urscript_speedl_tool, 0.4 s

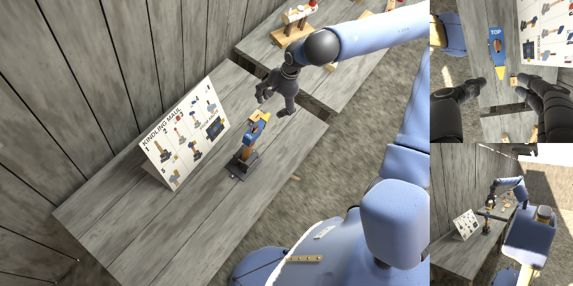R 259 912 651, -6 100 4, -66 -7 75, 61, tips 0 -42 176, 15 41 178, -15 40 178. Base. Camera 1296, 5 88 47, 100 -6 0

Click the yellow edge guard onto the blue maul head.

speedl(in_tool([0.002, 0.004, -0.090, 0.00, 0.00, 0.00]), a=5)
rq_move(151)
set_thumb([0.000, 0.000, 0.000])
set_index([0.000, 0.000, 0.000])
set_middle([0.000, 0.000, 0.000])
set_base([0.000, 0.000, 0.000])
